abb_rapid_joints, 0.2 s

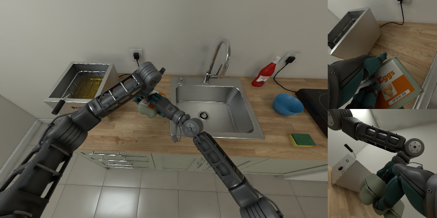R joints 38 12 -52 87 -99 19 132, 578 165 234, 40 67 -62, 21 59 78, 62, tips 15 8 124, 21 85 125, 4 85 125, -12 85 122. L joints 63 28 -56 81 47 -111 112, 612 197 204, -8 -34 -94, -24 -91 34, 0, tips 64 -96 79, 23 -81 105, 5 -84 111, -14 -78 106. Torso joints 442. Base. Head 15 55. Camera 230 19 746, 55 15 -82, 26 -97 0
T_ROB_R: MoveAbsJ [38.4,12.0,-51.8,86.7,-99.4,18.7,132.0], vmax, fine, tool0;
T_ROB_R: g_MoveTo 62.3;
T_ROB_R: Set_thumb [14.9,7.9,124.2];
T_ROB_R: Set_index [21.0,85.1,124.7];
T_ROB_R: Set_middle [4.0,85.4,125.3];
T_ROB_R: Set_ring [-12.3,85.3,121.6];
T_ROB_L: MoveAbsJ [63.4,28.4,-56.2,80.8,46.6,-111.2,112.4], vmax, fine, tool0;
T_ROB_L: g_MoveTo 0.0;
T_ROB_L: Set_thumb [64.1,-95.7,79.4];
T_ROB_L: Set_index [23.2,-80.6,104.8];
T_ROB_L: Set_middle [5.2,-84.1,111.1];
T_ROB_L: Set_ring [-13.7,-77.9,105.9];
Set_torso [442.1];
Set_base [0.0,0.0,0.0];
Set_head [15.0,55.0];

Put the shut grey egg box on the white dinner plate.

T_ROB_R: MoveAbsJ [37.9,11.8,-51.9,85.8,-97.1,18.4,128.9], vmax, fine, tool0;
T_ROB_R: g_MoveTo 47.4;
T_ROB_R: Set_thumb [15.0,12.4,124.3];
T_ROB_R: Set_index [21.9,83.4,125.6];
T_ROB_R: Set_middle [4.0,85.6,125.3];
T_ROB_R: Set_ring [-12.2,86.0,121.6];
T_ROB_L: MoveAbsJ [62.8,28.5,-56.7,80.6,46.3,-110.3,112.6], vmax, fine, tool0;
T_ROB_L: Set_thumb [64.1,-95.6,79.5];
T_ROB_L: Set_index [22.4,-78.6,103.8];
T_ROB_L: Set_middle [5.2,-83.4,111.0];
T_ROB_L: Set_ring [-13.6,-77.9,105.9];
Set_torso [464.2];
Set_base [-0.1,0.1,0.0];
